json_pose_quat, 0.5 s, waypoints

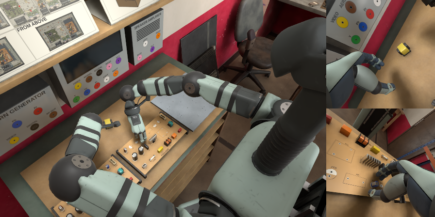R 500 -16 50, -3 0 -100, -88 47 2, 34, tips 12 16 104, 20 62 105, 5 62 105, -9 35 52. L 613 129 123, -1 0 -100, -96 29 1, 48, tips 13 -9 105, 20 -70 105, 5 -70 105, -9 -34 55. Base. Camera 93 338 904, 40 -49 -78, -75 -66 3
{"right": {"position": [0.500, -0.016, 0.050], "rotation": [0.012, 0.515, -0.857, -0.006], "gripper": 0.034, "thumb": [0.012, 0.016, 0.104], "index": [0.020, 0.062, 0.105], "middle": [0.005, 0.062, 0.105], "ring": [-0.009, 0.035, 0.052]}, "left": {"position": [0.613, 0.129, 0.123], "rotation": [0.003, 0.595, -0.803, -0.002], "gripper": 0.048, "thumb": [0.013, -0.009, 0.105], "index": [0.020, -0.070, 0.105], "middle": [0.005, -0.070, 0.105], "ring": [-0.009, -0.034, 0.055]}, "base": [0.000, 0.000, 0.000]}

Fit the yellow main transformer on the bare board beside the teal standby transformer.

{"right": {"position": [0.501, -0.031, 0.116], "rotation": [0.012, 0.458, -0.889, -0.006], "gripper": 0.035, "index": [0.020, 0.063, 0.105], "middle": [0.005, 0.063, 0.105], "ring": [-0.009, 0.034, 0.056]}, "left": {"position": [0.665, 0.041, 0.085], "rotation": [0.000, 0.531, -0.847, 0.000], "gripper": 0.050, "thumb": [0.013, -0.008, 0.105], "index": [0.020, -0.071, 0.105], "middle": [0.005, -0.071, 0.105], "ring": [-0.009, -0.034, 0.056]}}
